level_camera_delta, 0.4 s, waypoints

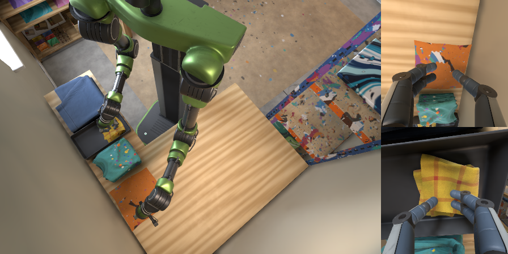R -382 1358 403, 0 100 0, 80 0 60, 24, tips 0 -22 145, 12 19 146, -12 19 146. L -132 1212 -54, -8 99 -6, -82 -10 -57, 30, tips 0 24 146, 12 -23 147, -12 -23 146. Base. Camera 1399, 7 95 30, 100 -7 0

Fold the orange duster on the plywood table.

R499399475493500509507t500497500i500504500m500504500 L500500500500500500499t500500500i500500500m500500500 B500500500
